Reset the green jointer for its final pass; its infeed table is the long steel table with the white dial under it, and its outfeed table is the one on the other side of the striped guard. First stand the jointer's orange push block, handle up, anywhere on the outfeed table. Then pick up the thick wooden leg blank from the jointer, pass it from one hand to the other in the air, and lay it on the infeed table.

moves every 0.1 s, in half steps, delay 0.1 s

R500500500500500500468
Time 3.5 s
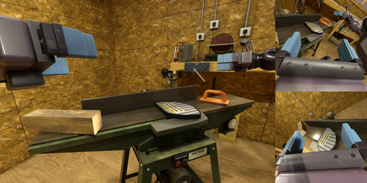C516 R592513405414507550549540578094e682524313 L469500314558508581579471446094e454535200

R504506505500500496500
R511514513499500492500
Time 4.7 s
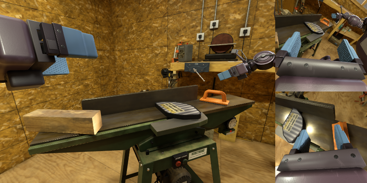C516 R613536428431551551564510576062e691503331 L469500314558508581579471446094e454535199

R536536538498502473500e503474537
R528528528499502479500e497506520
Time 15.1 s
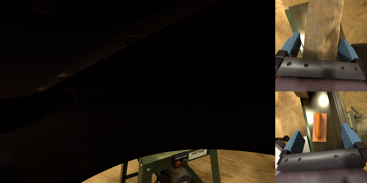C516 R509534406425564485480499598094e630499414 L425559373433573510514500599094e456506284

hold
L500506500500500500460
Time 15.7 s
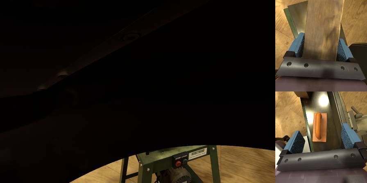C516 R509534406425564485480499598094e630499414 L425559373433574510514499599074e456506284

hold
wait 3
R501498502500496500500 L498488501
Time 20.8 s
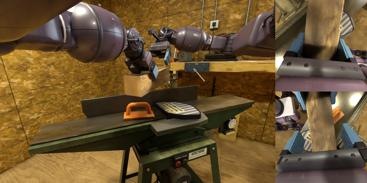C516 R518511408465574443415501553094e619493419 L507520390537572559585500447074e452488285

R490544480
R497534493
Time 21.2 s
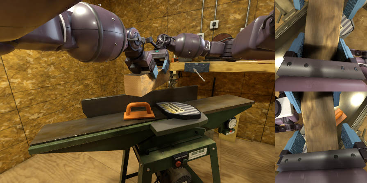C516 R516519404465574443415501553094e617499418 L507520390537572559585500447074e452488285

R501506497500500500460
R502502499
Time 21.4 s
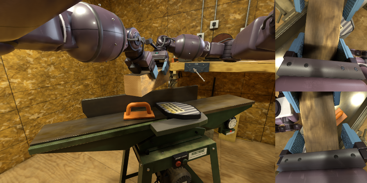C516 R516521404465574443415501553094e617500418 L507520390537572559585499447074e452488285

hold
R500498500500500500460 L500492500
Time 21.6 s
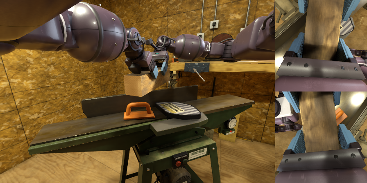C516 R516521404465574443415501553074e617500418 L507520390537572559585500447074e452488285

R500500500500500500490
R500500500500500500490
R499500498500500500490
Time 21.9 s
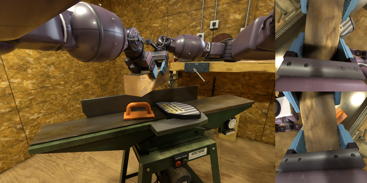C516 R516521404465574443415501553074e617500418 L507520390537572559585500447074e452488285

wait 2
L502498499500502500520
hold
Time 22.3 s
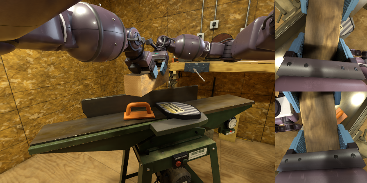C516 R516521404465574443415501553074e617500418 L507520390537572559585499447074e452488285

hold
hold
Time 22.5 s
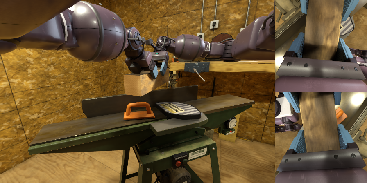C516 R516521404465575443415501553074e617500418 L507520390537572558585499447081e452487285

L499502498502500499500
L499502498
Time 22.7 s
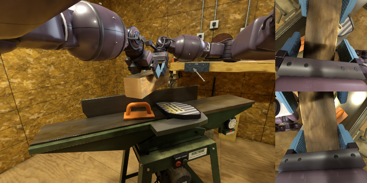C516 R516522404466576444415501553074e617500418 L507520390537572558585500447094e452488285

L498496494
L493482488
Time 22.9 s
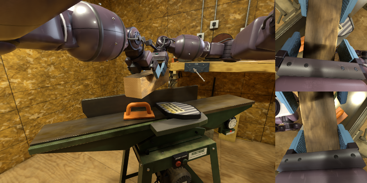C516 R516522404466575444415501553074e617500418 L507520390537572559585500447094e452488285

R511494500497502503500 L485464478
R527498505497506503500 L478446465498498501500
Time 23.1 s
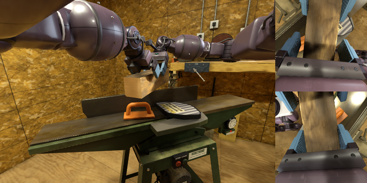C516 R516521404466575444415501553074e618499418 L506517389537572559585500447094e450486283

R548504508498510501500e559458486 L472442455498492501500e471456457
R559506510498512501500 L468450448500488500500e468458448
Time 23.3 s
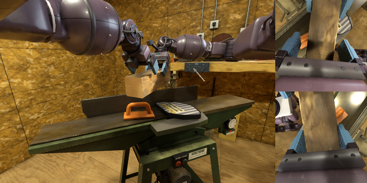C516 R519522405463575445417500555074e624496417 L504511385536572559585499448094e447481279

R566508510498514501500e577484473 L464464443500484500500
R573512513498516501500e578536462 L462476444500480500500
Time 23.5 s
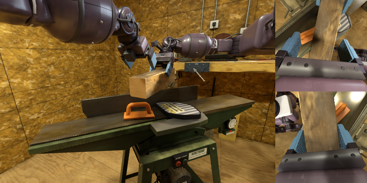C516 R524523405462575446419500558074e628493416 L501508381534572561587500451094e446479276

R581514517498518501500e582568450 L463482446500478500500
R592512519497520503500e584572439 L466486449500478500500
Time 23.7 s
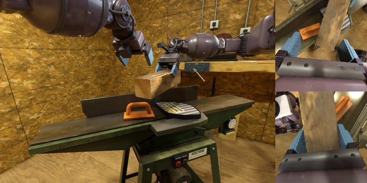C516 R533525407458575450423500564074e640499410 L496505374529572563591500459094e441476267

R601514520497522503500 L472488455500482500500
R605520523497524503500 L477494468500486500500
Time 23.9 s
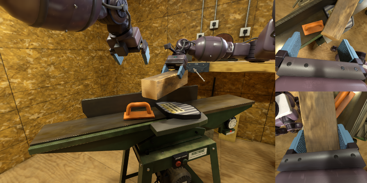C516 R543527409454575453428500570074e649505402 L493503368523572566594500467094e439474261

R608522526496524501500 L487498483
R609522528496524501500e579524419
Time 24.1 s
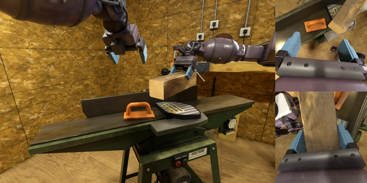C516 R554530412450575457435500576074e658508394 L491503365521572567596500471094e438474259

R609520529497524503500e574512419
R610520531499524503500
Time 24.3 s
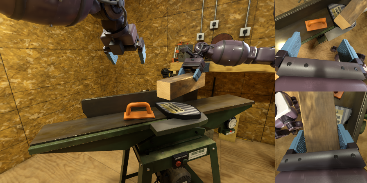C516 R563531414447575460440500580074e662509390 L490503365521572567596500471094e438474259

R609520534499524503500
R607520535499524503500
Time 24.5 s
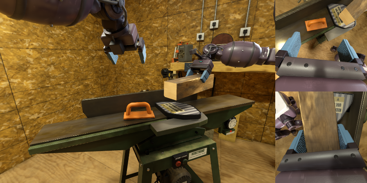C516 R574534417444575465447500585074e669509382 L491503365521572567596500471094e438474259

R608520536497526503500
R608520538497526503500
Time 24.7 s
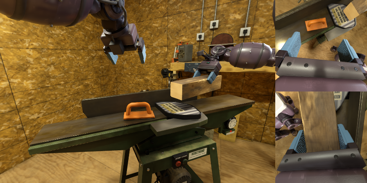C516 R585536421441575470454500589074e674511374 L491503365521572567596500471094e438474259

R607522541497524503500
R603528540499524503500
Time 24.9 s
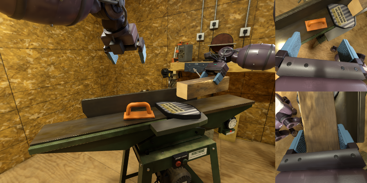C516 R599539426437574476464500593074e679512365 L491503365521572567596500471094e438474259

R590544541499522503500
R572558537500518504500
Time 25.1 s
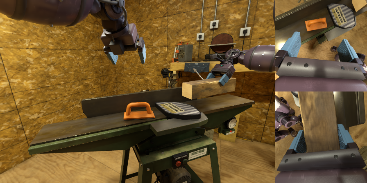C516 R607542429436574480470500596074e680513363 L491503365521572567596500471094e438474259

R541566529500510504500
R518562519499506503500
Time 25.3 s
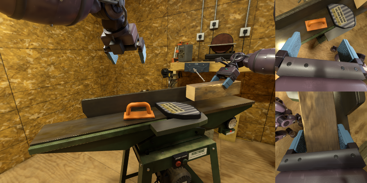C516 R615548434435574485477500597074e680515361 L491503365521572567596500471094e438474259

R502548512
R498532507
